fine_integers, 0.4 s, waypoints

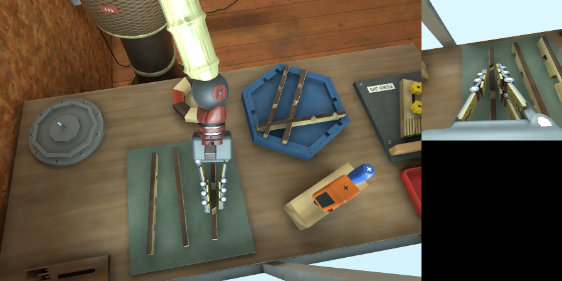R 773 439 43, 72 12 -69, 17 -99 0, 21. Camera 898 464 702, -40 -8 -91, -14 99 -2
77296,43903,4292,-28146,-2339,-12141,2052

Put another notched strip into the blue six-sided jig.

77275,43933,4330,-28131,-2340,-12127,20
